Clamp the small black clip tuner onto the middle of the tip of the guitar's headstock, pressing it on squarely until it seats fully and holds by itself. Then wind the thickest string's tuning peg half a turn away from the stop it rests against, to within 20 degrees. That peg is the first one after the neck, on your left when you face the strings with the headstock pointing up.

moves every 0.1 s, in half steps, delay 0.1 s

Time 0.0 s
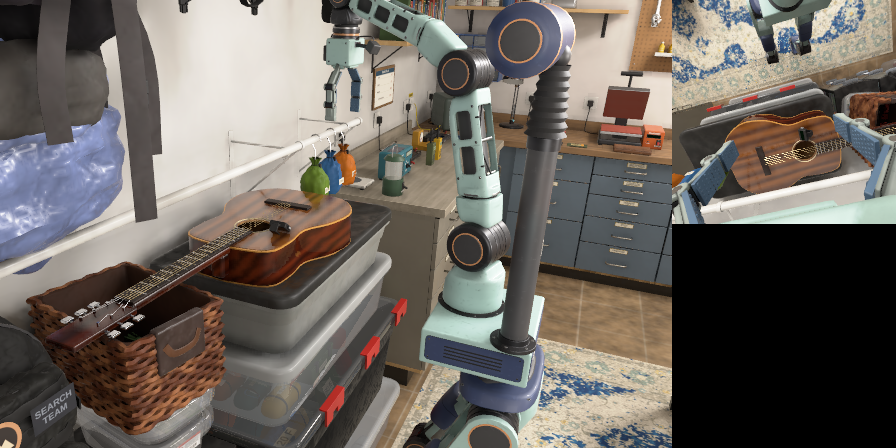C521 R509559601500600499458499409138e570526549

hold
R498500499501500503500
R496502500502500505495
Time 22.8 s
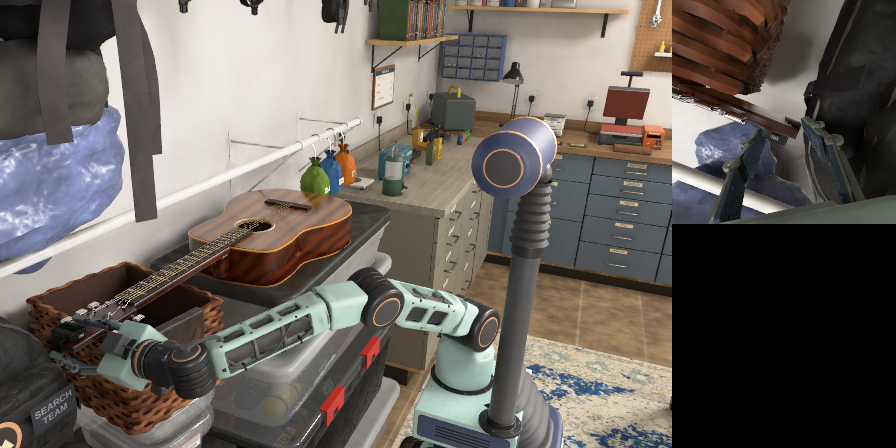C521 R388639471413513548468560426064e522622486

R511496494
R526494490
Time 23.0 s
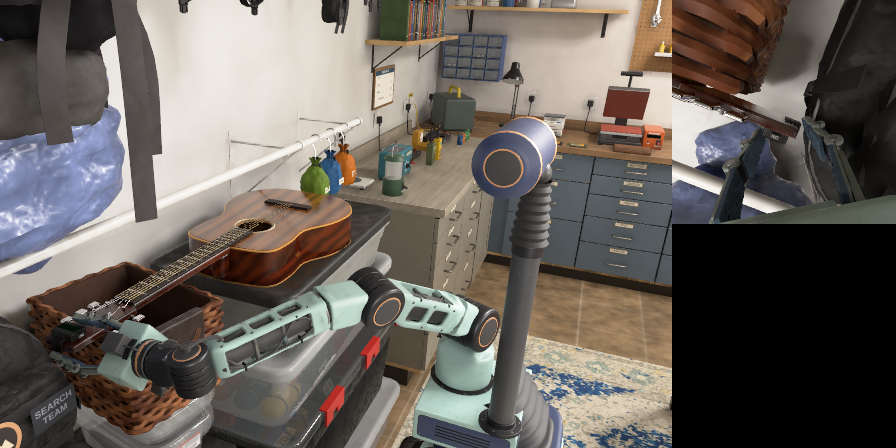C521 R389639470413513548468560426065e523622486

R544490485
R556486488506498496491
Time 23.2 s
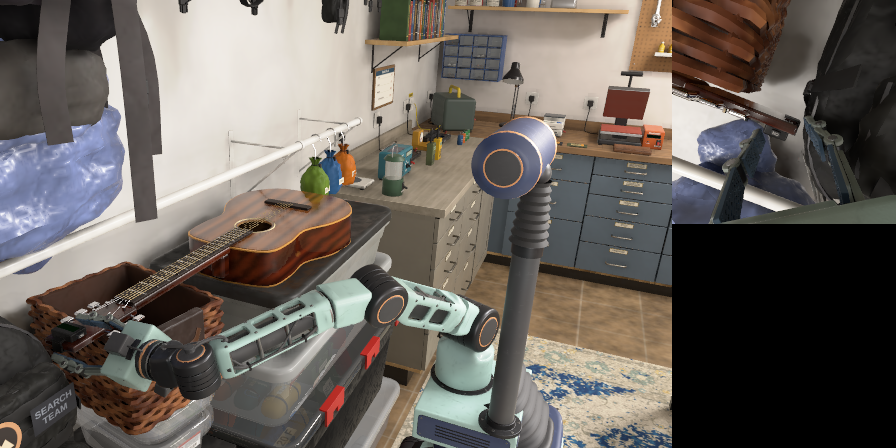C521 R391639469413513548468559426065e525620485

R560486498515494487500
R557486515521492479479
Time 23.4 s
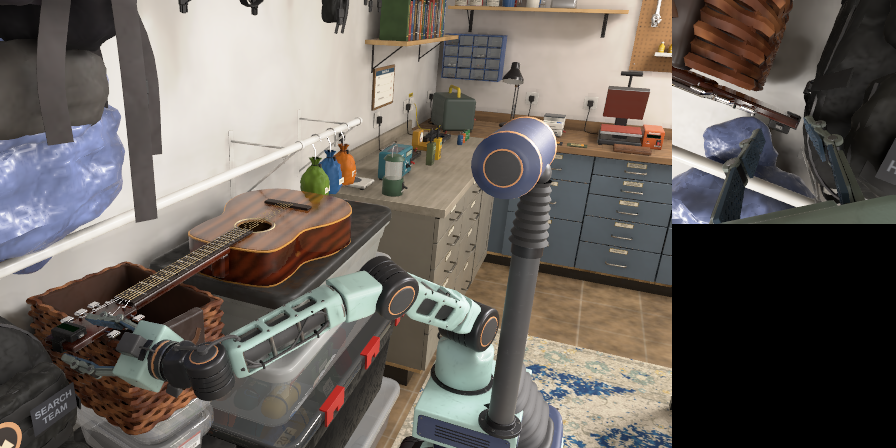C521 R398637468413513547469561427064e530614485

R557486524528488473500
R558488528534486469484
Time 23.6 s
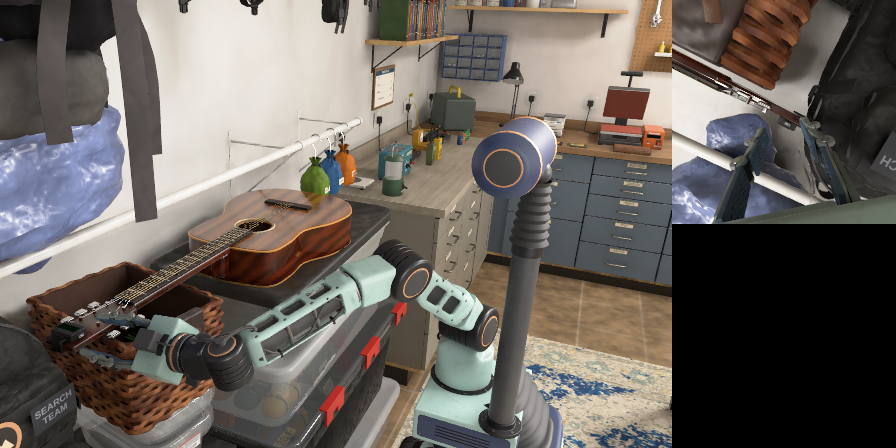C521 R404636469412516546477569431046e535606487

R553490533534486469500
R543498537537488471487
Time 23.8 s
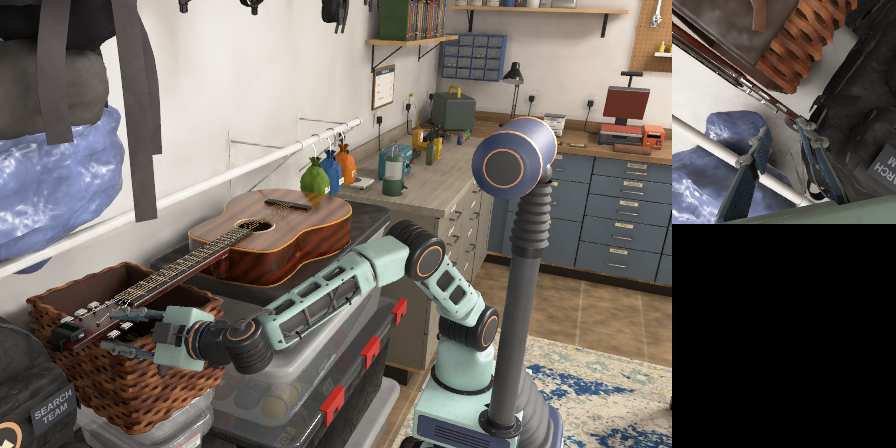C521 R410634472412520543489579440037e541598492

R531508547541488472500
R519518555544488476494
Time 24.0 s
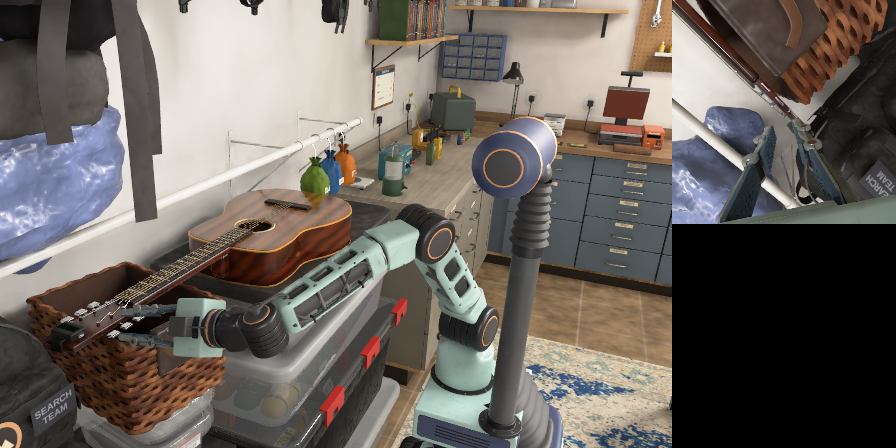C521 R415634476412524541501587451025e546593497

R513520559545488478500
R509518548539490482500
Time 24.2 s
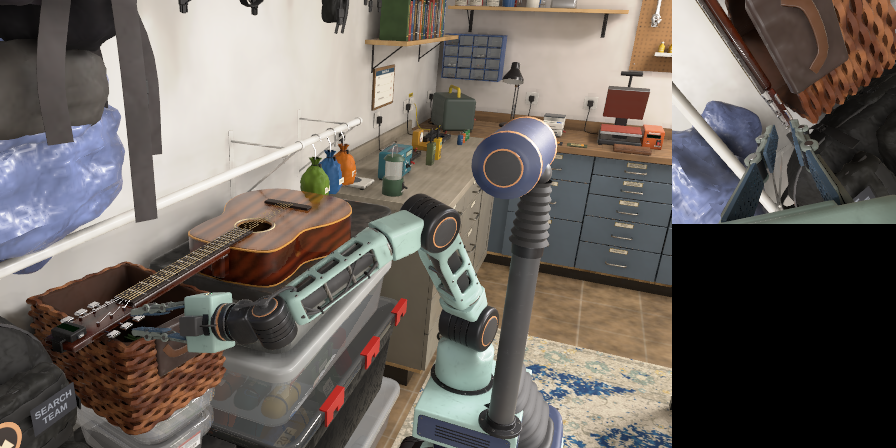C521 R418635482412525541512594467019e548589501

R506512536528494486500
R503506519515498491500
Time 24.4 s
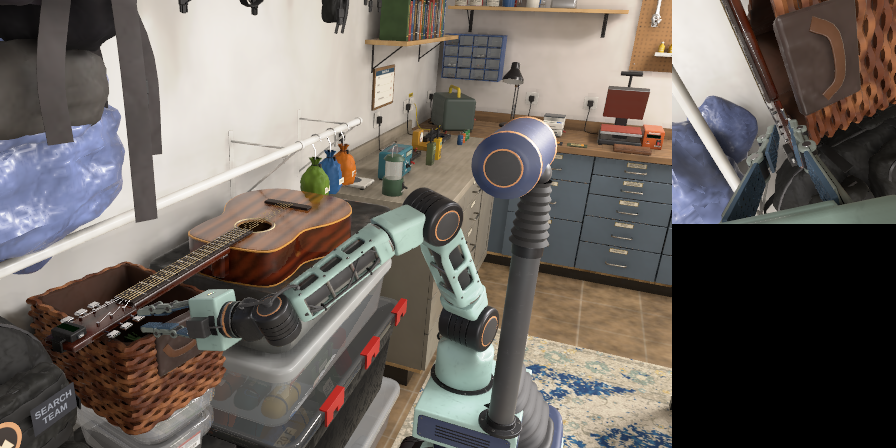C521 R419638488412525541520596482019e550587504

hold
R500502500500500500497
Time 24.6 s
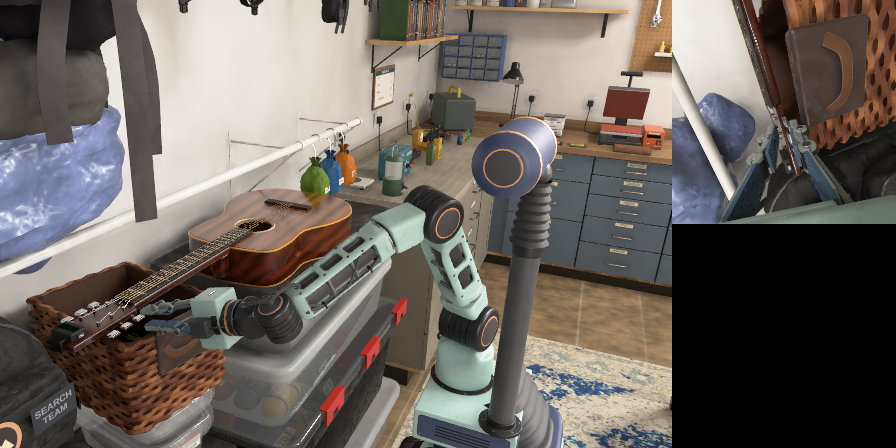C521 R419638490413526541523597488019e550587505

R501500498500500500497
R500500500500500500497
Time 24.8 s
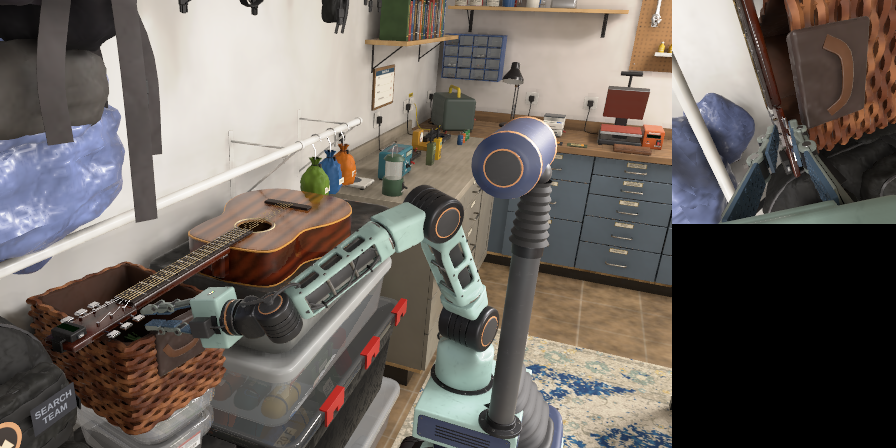C521 R419638490413526541523597489019e550587505

hold
hold
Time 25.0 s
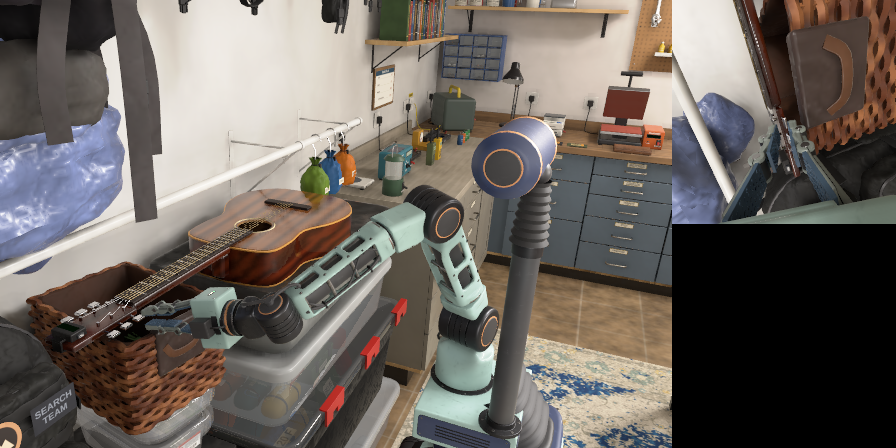C521 R419638490413526541524597489016e550587505

R494502504
R487504505
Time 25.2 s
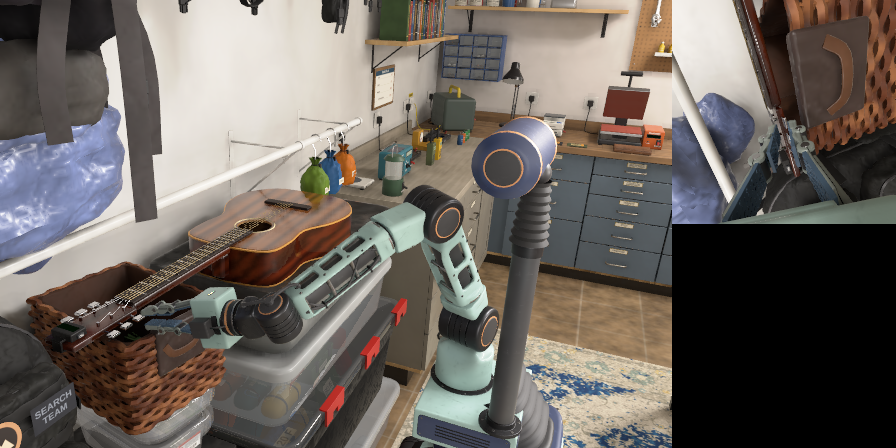C521 R419638490413526541523597489016e550587505

R481508509
R480508511500498500500
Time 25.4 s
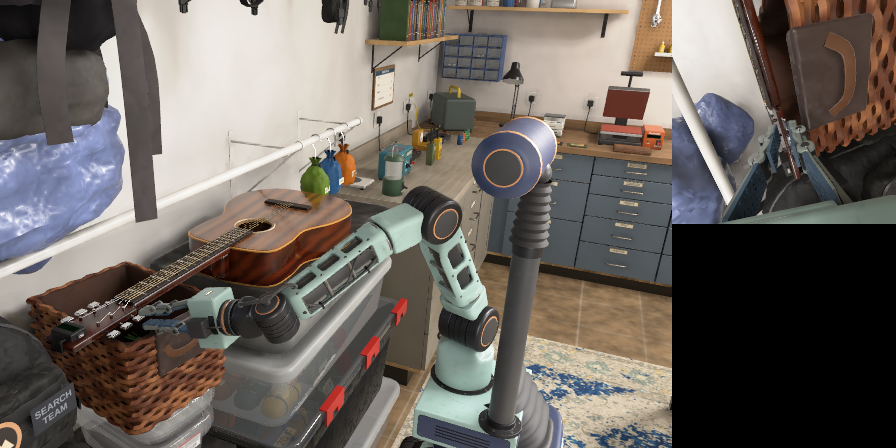C521 R418639491413526541523597489016e549587505

R477506512
R478504510
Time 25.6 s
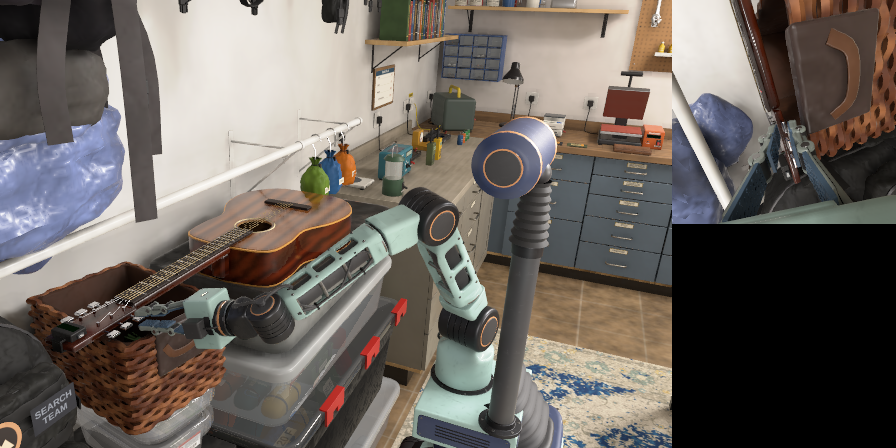C521 R415640493412526541523597489016e548588504

R481506507
R485506509
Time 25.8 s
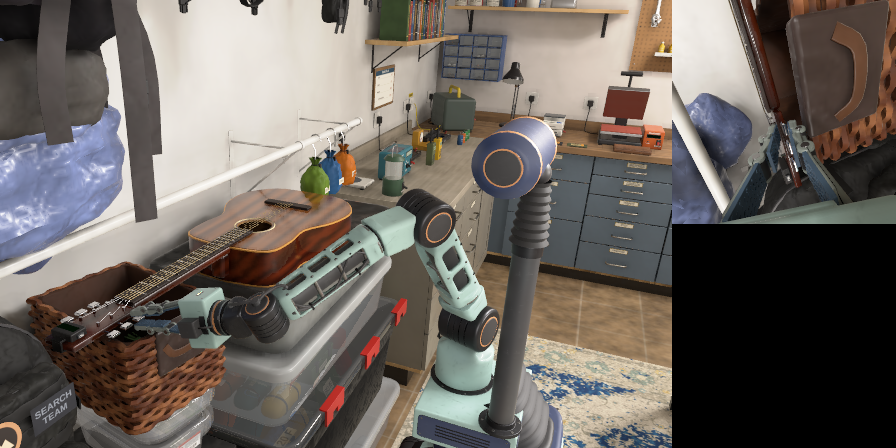C521 R413640493412526540523597489016e546589504

hold
hold
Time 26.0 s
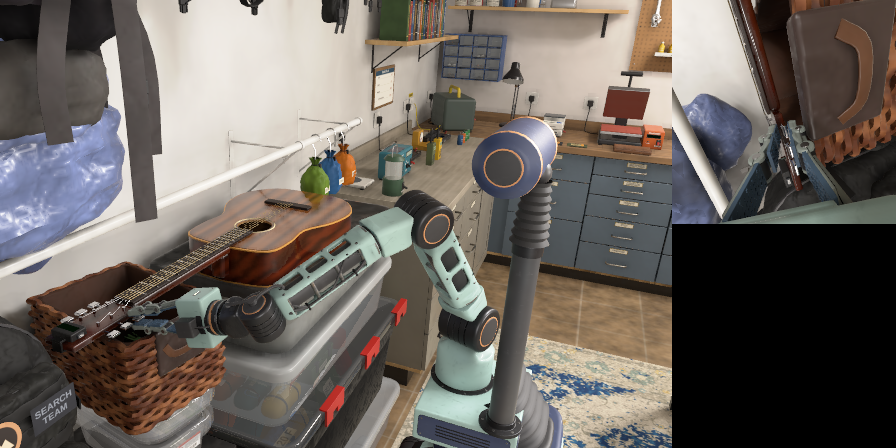C521 R412641494412526541523597489016e545589504

R498502499500500500492
hold
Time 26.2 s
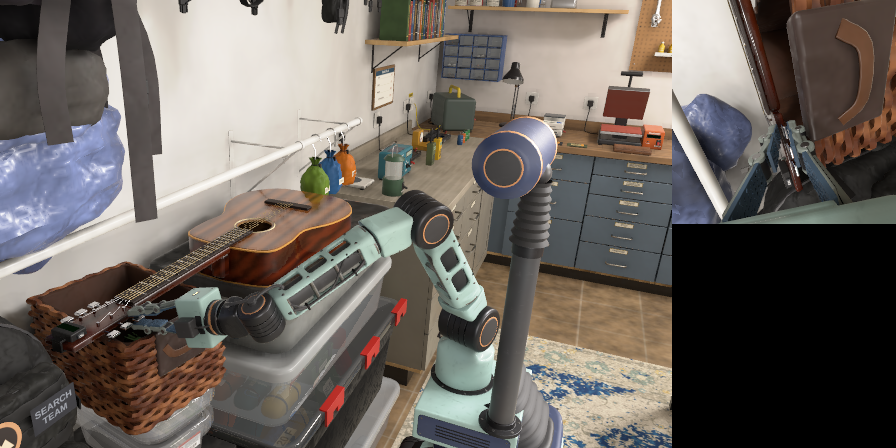C521 R411641494412526541523597489016e545589504

hold
R500498500
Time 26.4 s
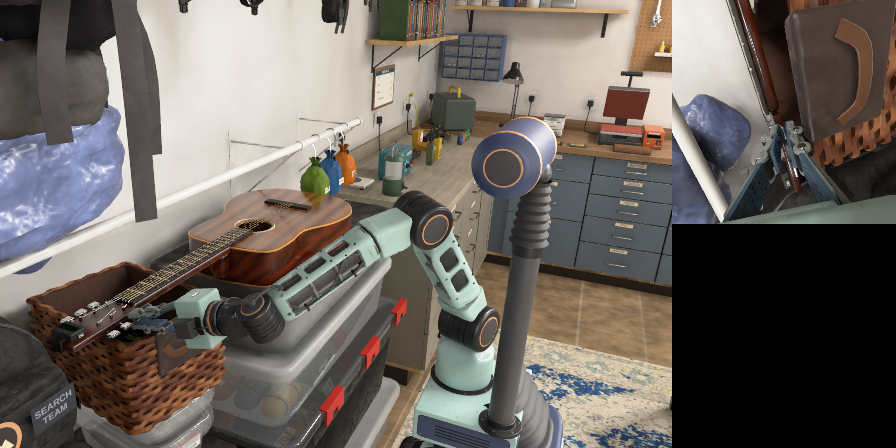C521 R411641494412526541523597489009e545590504

hold
R500498500500500500497
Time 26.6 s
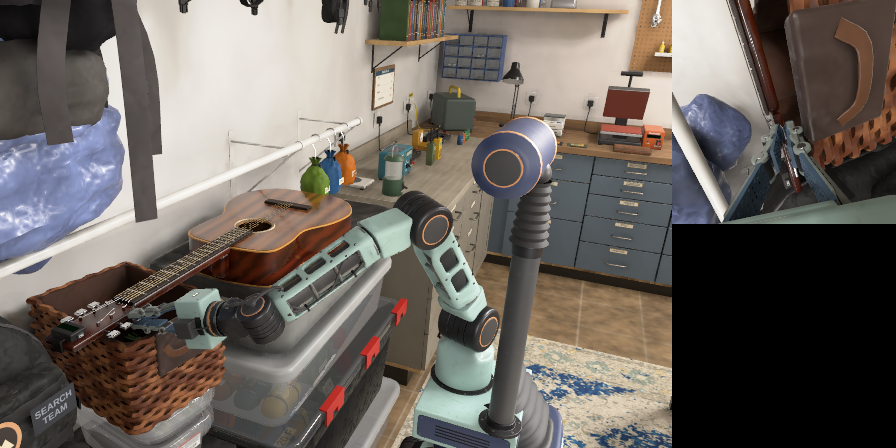C521 R411641494412526541523597489009e545590504

hold
hold
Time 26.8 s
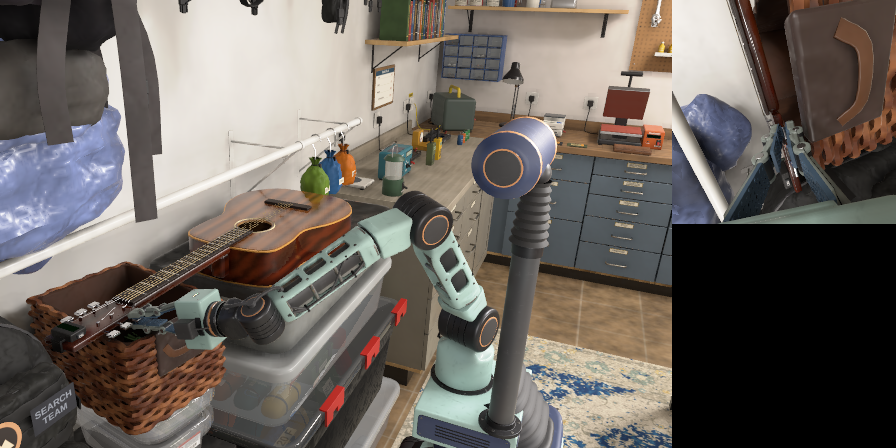C521 R411641494412525541523597489009e545590504

hold
hold
R500496500
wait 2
R501496498503498497500
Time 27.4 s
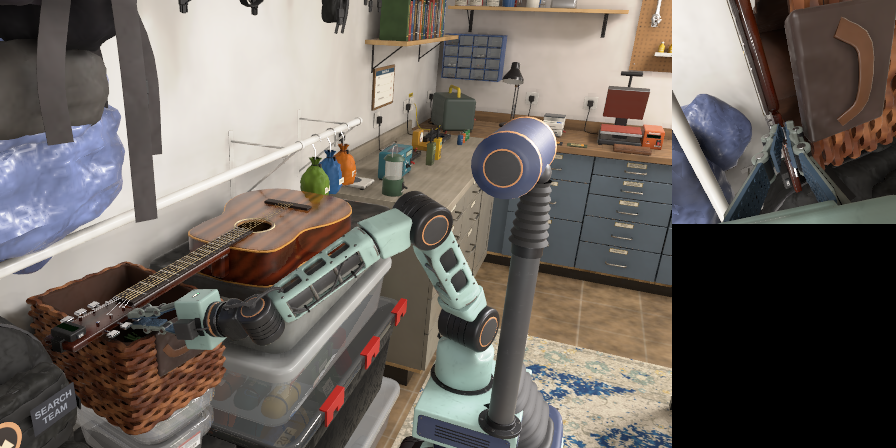C521 R411641494412525541523597489008e545590504

R501496498507498494500
R501496498510496493500
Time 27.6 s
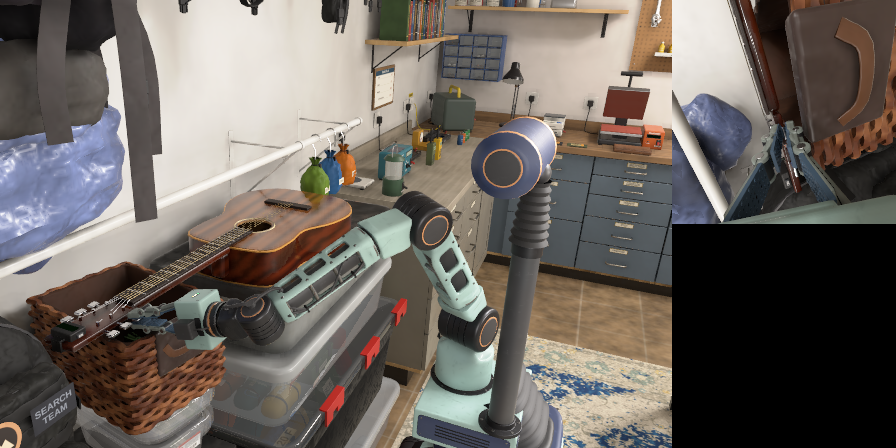C521 R411641494412525541523597491008e545590504

R503496499515494491500
R503496499523492488500
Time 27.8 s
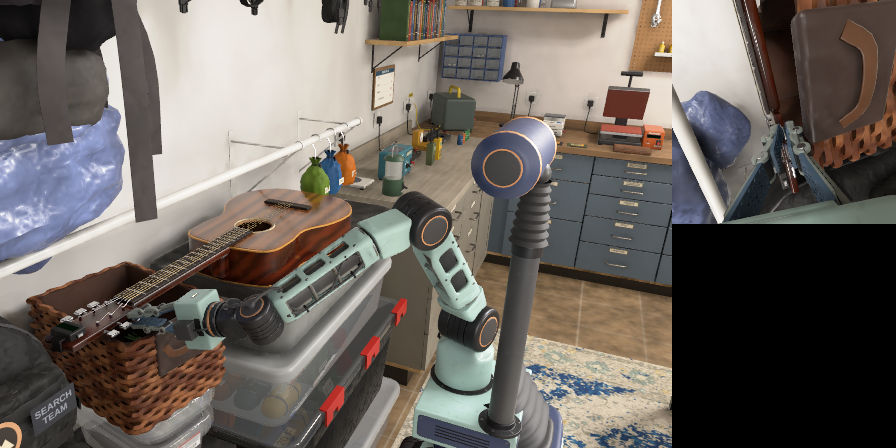C521 R411641494412525541525597494009e545590503

R500496500532490484500
R500496500545486478500
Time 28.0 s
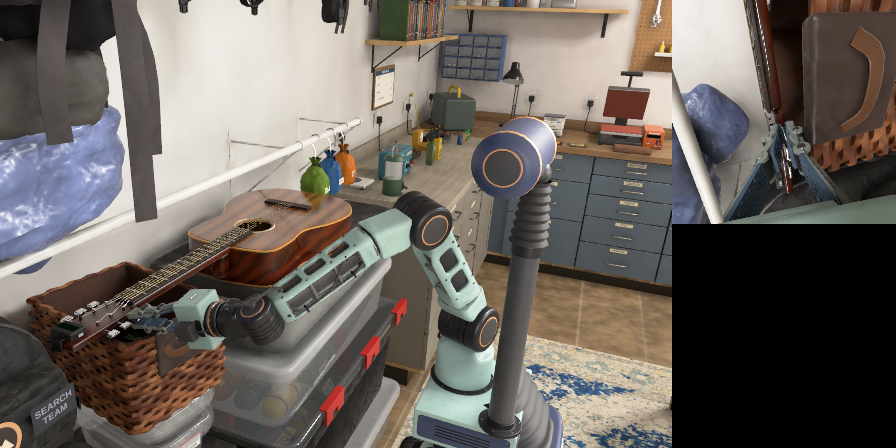C521 R411641494412525541529596503009e545590504

R503496499559482472500
R503498499573478465500
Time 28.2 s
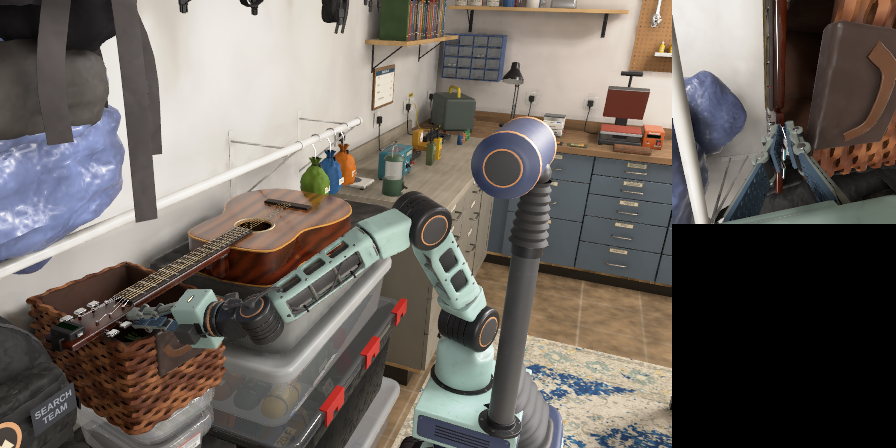C521 R411641494412525541535591520008e545590504

R501496498584476459500
R501496498590474457500
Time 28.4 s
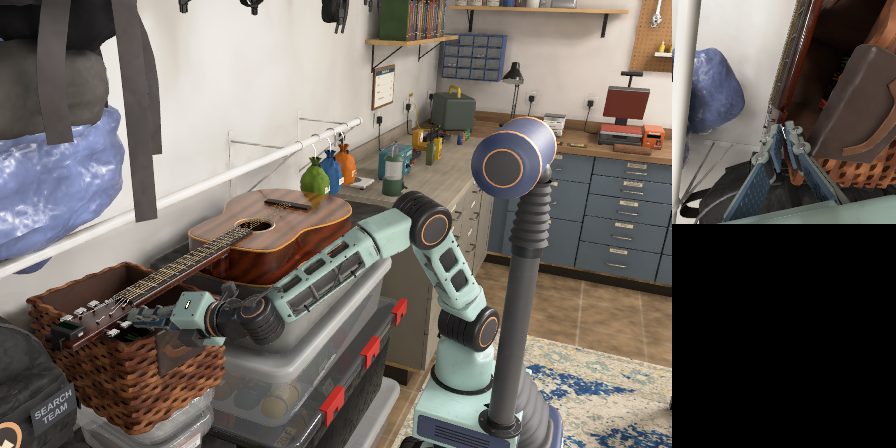C521 R411641494412525541541582539008e545590504

R501496498591472458500
R502496496595472455500
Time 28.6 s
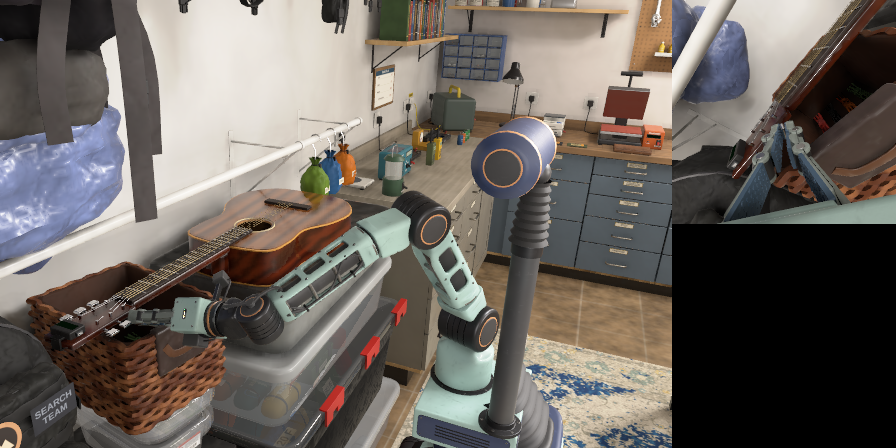C521 R411641495412525541548550572007e544590504

R502496496594474457500
R502496496591474458500
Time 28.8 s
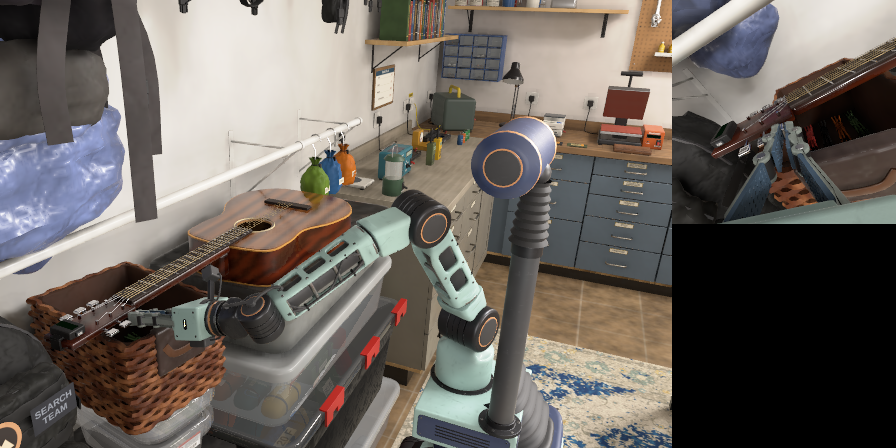C521 R411641495412525541545512589006e544589505

R502496496593472459500
R502496496593472459500
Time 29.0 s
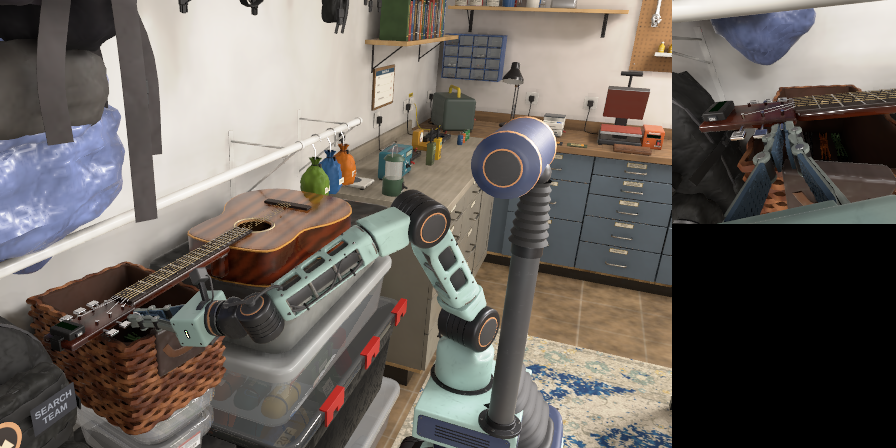C521 R411641495413526541535475590006e544589505

R500496496591472458500
R500496496589472459500
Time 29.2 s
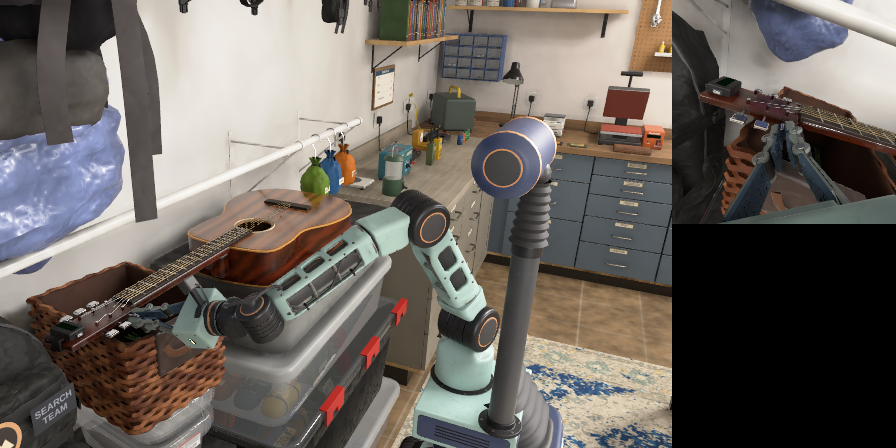C521 R411641495413526541524448582007e544589505

R500496496582474464500
R500496496568476471500
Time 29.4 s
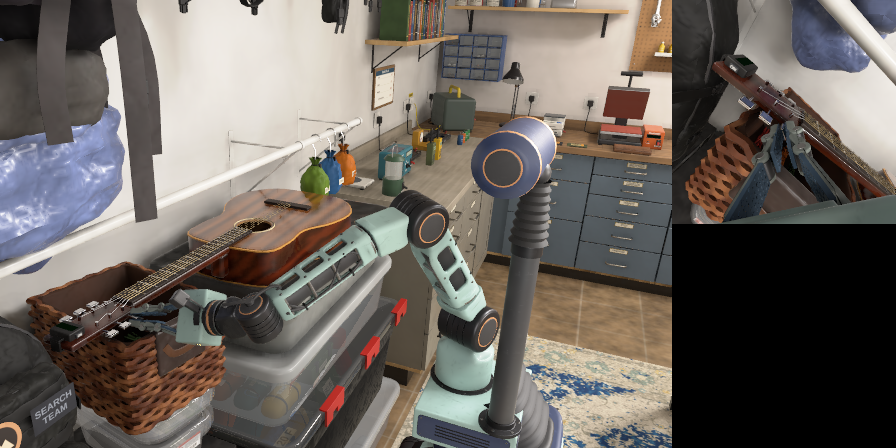C521 R411641495413526542501416554008e544590505

R502496496553480475500
R502496496534486483500
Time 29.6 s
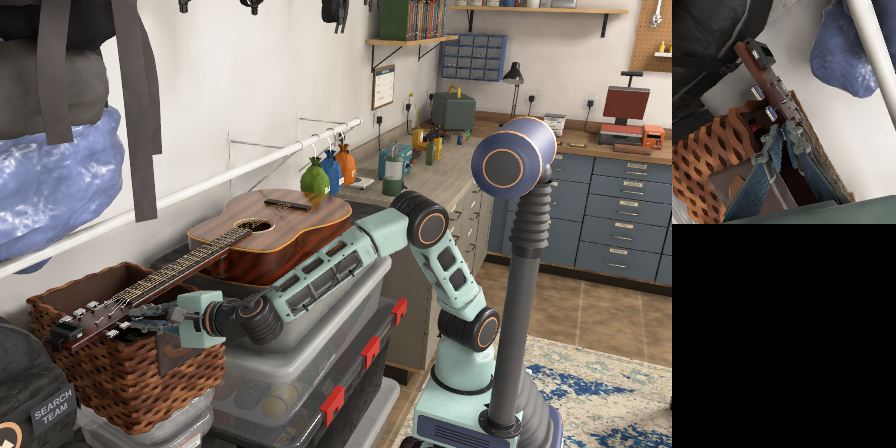C521 R411641495413525542487405530009e544590505

R502496496520492489500
R499496497509494495500
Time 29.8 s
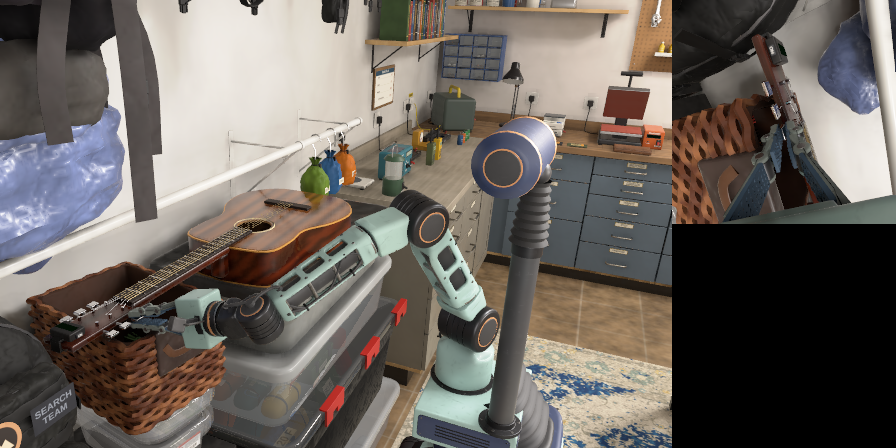C521 R411641495413526542479403515009e544590505

hold
hold
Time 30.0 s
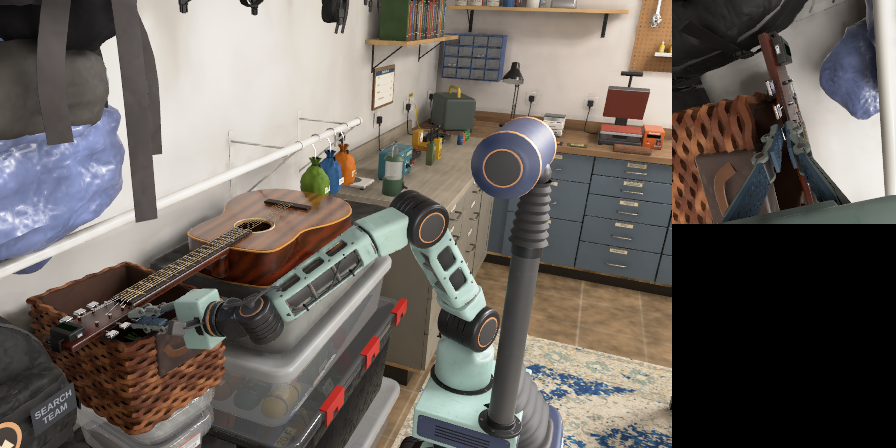C521 R411641495413525542477403511009e544590505

R502496496
R500500500500500500500
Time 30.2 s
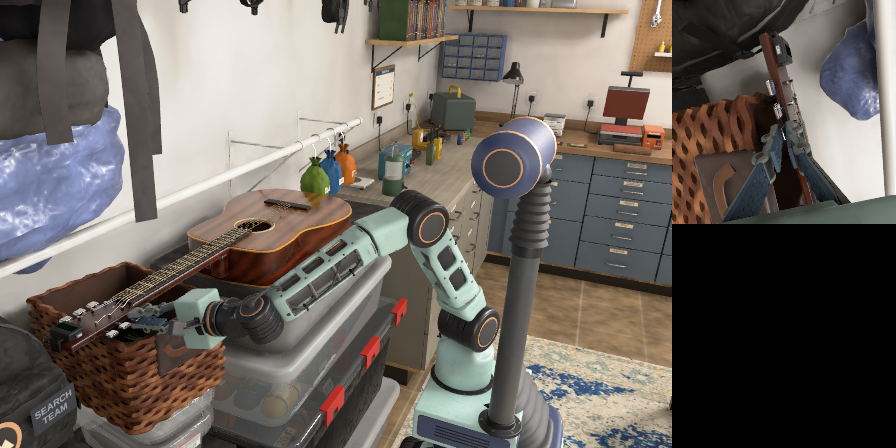C521 R411641495413525541477403510008e544590505

hold
hold
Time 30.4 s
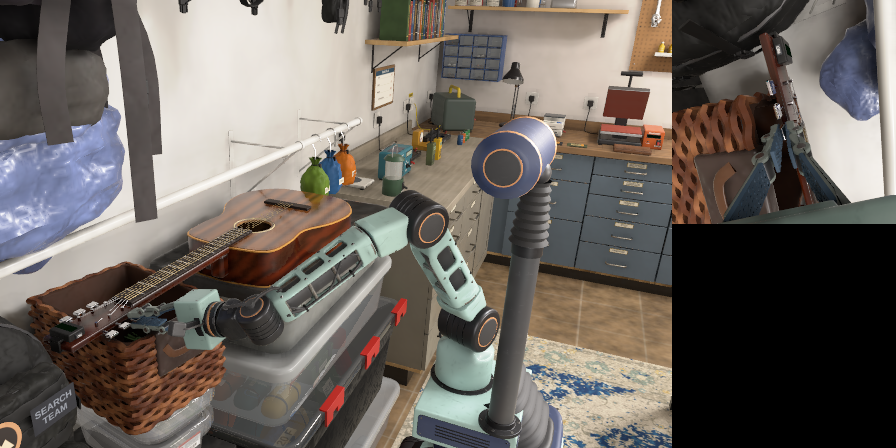C521 R411641495413525542477403510008e543590505

R502498501
R502498501498500499509
hold
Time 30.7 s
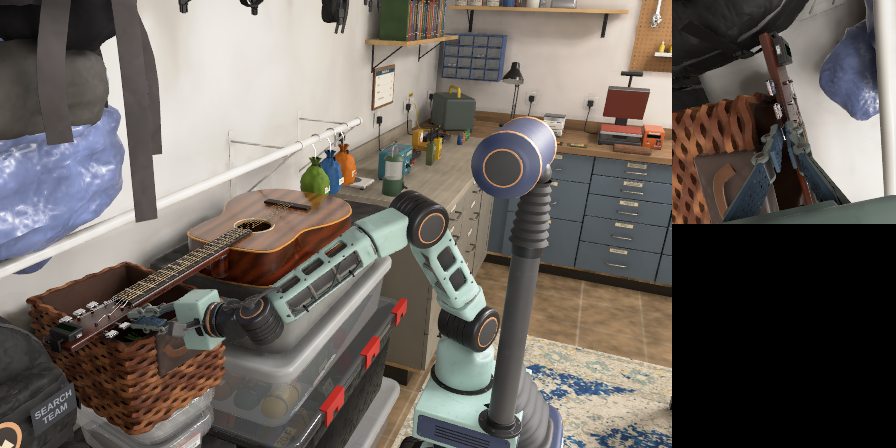C521 R411641495413525542477403510008e543590505

hold
hold
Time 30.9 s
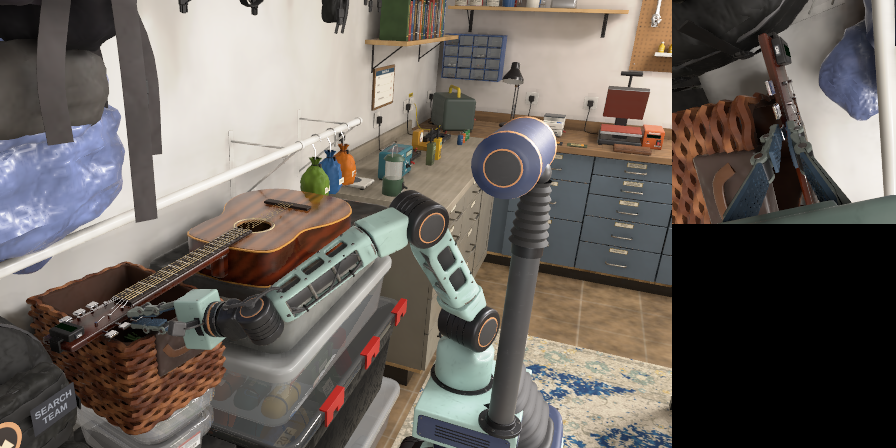C521 R411641495412525542478403510015e544590505

R500504500
R506502496
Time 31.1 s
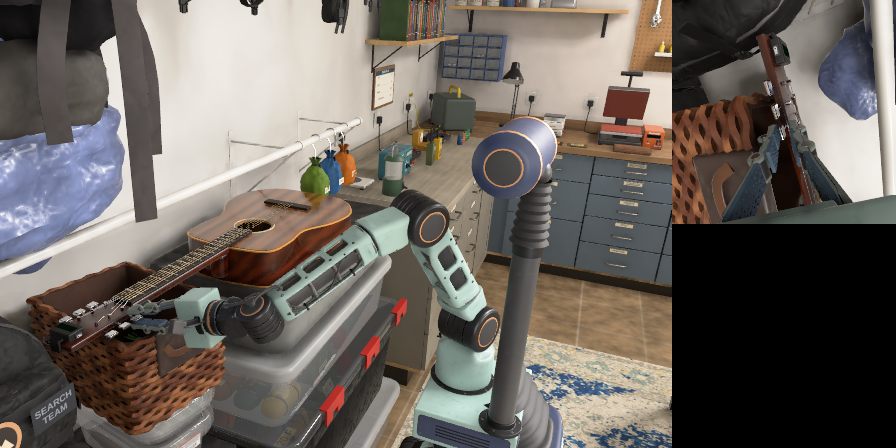C521 R411641495413525542477403511017e544589506

R515498491
R528494486
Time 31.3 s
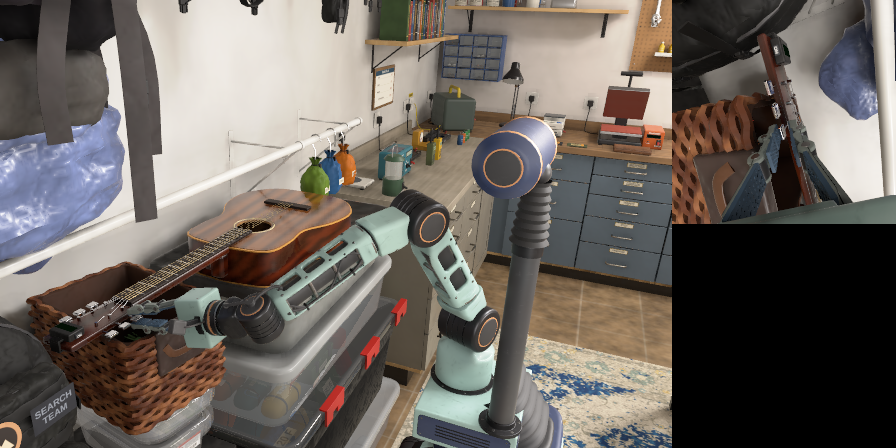C521 R412641495413525542477403511017e544589506

R537490482500500500504
R545480478497502501500
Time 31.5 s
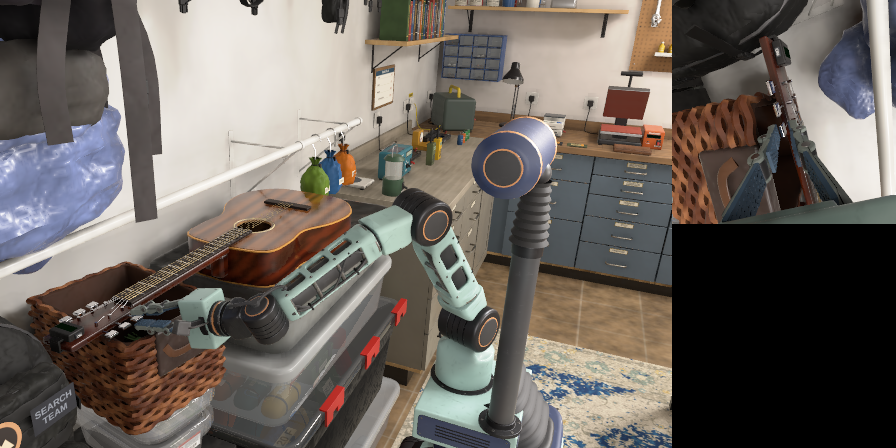C521 R414640493413525541477403511018e546588506

R549468478491504505515
R549462478486504507500
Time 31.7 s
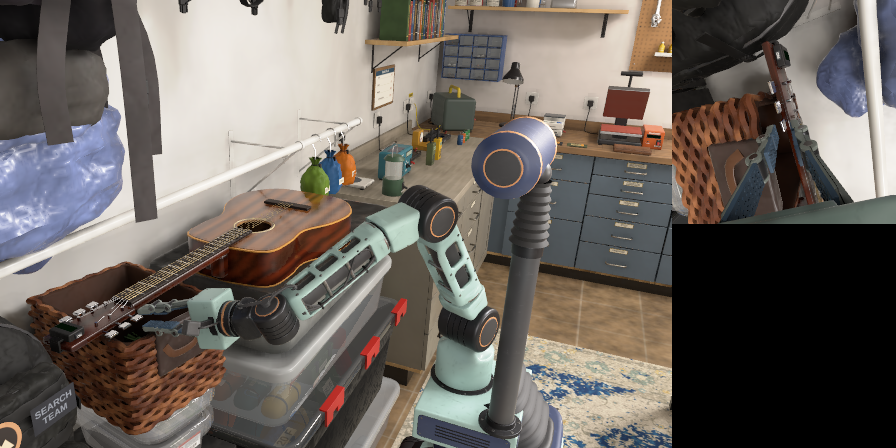C521 R419638491413525542478403512021e549587506

R542458479484504506518
R531466485487504505500
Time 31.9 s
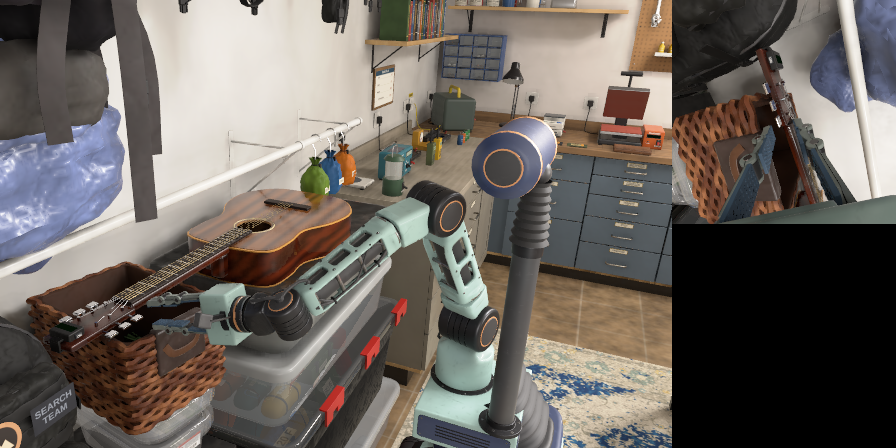C521 R425634488412525541480403517035e553585508

R519476491491504505500
R508488497
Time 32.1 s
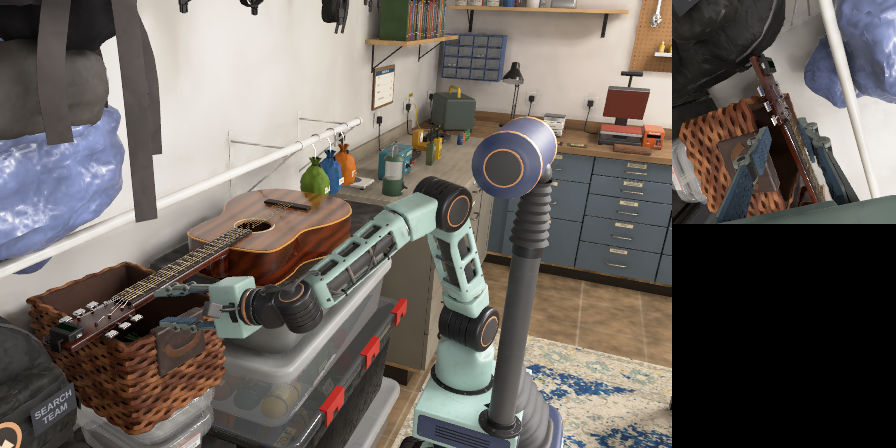C521 R429630486412525541483404522045e555583509

R503494499
R500498500500500500500
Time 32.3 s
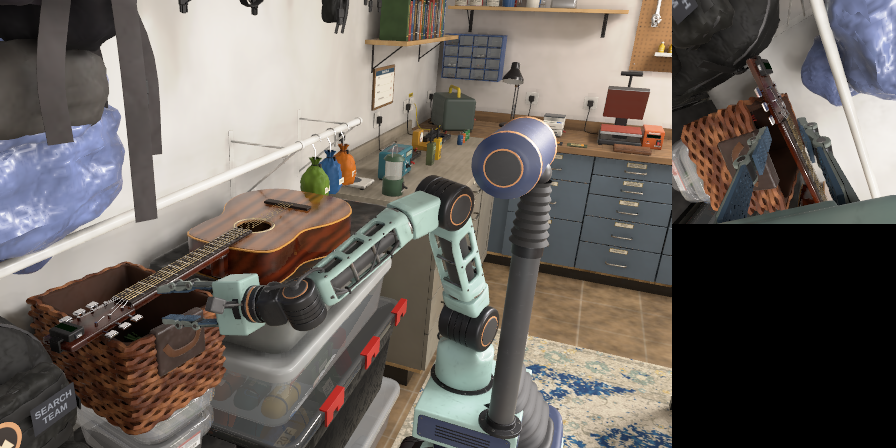C521 R430628486413525542484404524045e556583510

hold
hold
